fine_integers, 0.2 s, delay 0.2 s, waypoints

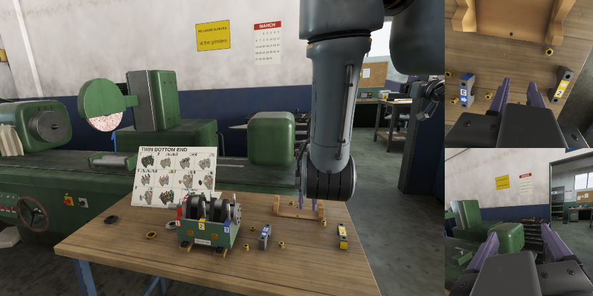R 535 -207 1333, 97 16 19, 14 -98 10, 80. L 422 143 909, -1 1 -100, -31 -95 -1, 34. Base. Camera -355 419 1370, 96 3 -28, 2 -100 -5
53478,-20660,133279,-19480,-2576,-23867,7991,42177,14284,90872,-30953,4958,97,3380,0,0,0

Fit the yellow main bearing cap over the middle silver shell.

53483,-20666,133288,-19554,-2663,-23867,7991,41611,9386,89385,-31070,4347,79,3380,14,18,0
